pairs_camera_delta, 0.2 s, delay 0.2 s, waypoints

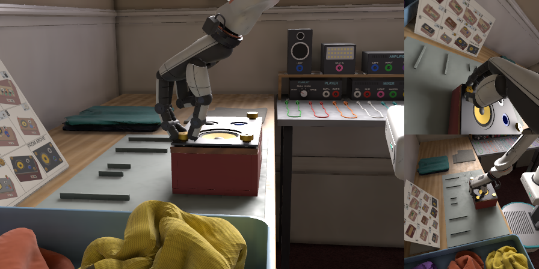R -33 -9 968, 2 97 22, -84 -10 53, 14, tips 22 49 176, 34 85 178, 8 84 177, -14 57 91, -30 56 82. Base. Camera 347, -2 -97 -23

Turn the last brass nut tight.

position x=-2 y=+0 z=-1 rotation rx=+0.8 ry=+29.3 rz=+6.6 grip=-14 thumb thumb_x=+4 thumb_y=+38 thumb_z=-16 index index_x=-4 index_y=-20 index_z=-8 middle middle_x=-1 middle_y=-17 middle_z=-8 ring ring_x=+0 ring_y=+0 ring_z=-6 little little_x=+1 little_y=+1 little_z=-5 | base forward=+0 left=+0 turn_left=+0.0
